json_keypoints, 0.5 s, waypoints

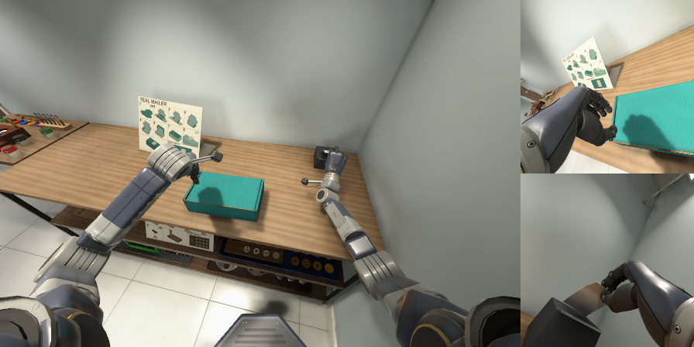R 754 -335 140, 89 -37 -26, 26 -5 96, 0, tips 16 41 123, 24 52 125, 6 52 125, -10 41 57, -21 40 52. L 545 228 198, 13 4 -99, -94 -31 -14, 26, tips 15 -26 124, 21 -68 125, 4 -67 125, -12 -68 122, -28 -70 109. Base. Head 0 45. Camera 116 0 640, 71 0 -70, 0 -100 0
{"right": {"points": [647.0, -290.2, 171.6, 751.3, -334.4, 130.8, 756.5, -335.5, 150.1], "thumb": [15.6, 41.2, 123.0], "index": [24.3, 51.8, 124.8], "middle": [5.7, 51.7, 124.7], "ring": [-9.7, 40.6, 57.4], "little": [-21.4, 40.3, 52.2]}, "left": {"points": [528.7, 222.7, 316.4, 523.2, 220.9, 194.3, 566.5, 235.0, 200.8], "thumb": [15.3, -26.4, 123.8], "index": [21.4, -67.5, 125.0], "middle": [4.2, -67.3, 125.1], "ring": [-12.5, -67.7, 122.0], "little": [-27.5, -70.0, 109.3]}, "base": [0.0, 0.0, 0.000], "head": [0.000, 0.779]}

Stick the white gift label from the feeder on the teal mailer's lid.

{"right": {"points": [640.9, -289.3, 179.5, 748.5, -333.9, 149.0, 751.9, -334.7, 168.7], "thumb": [17.1, 53.8, 117.7], "index": [22.1, 45.0, 121.9], "middle": [5.3, 44.8, 121.3], "ring": [-9.7, 41.2, 56.6], "little": [-21.4, 41.4, 51.1]}, "left": {"points": [528.8, 222.7, 316.4, 523.3, 220.8, 194.3, 566.6, 234.9, 200.8], "thumb": [15.2, -26.0, 123.9], "middle": [4.3, -66.8, 124.4], "little": [-27.6, -70.1, 109.4]}, "head": [0.002, 0.779]}
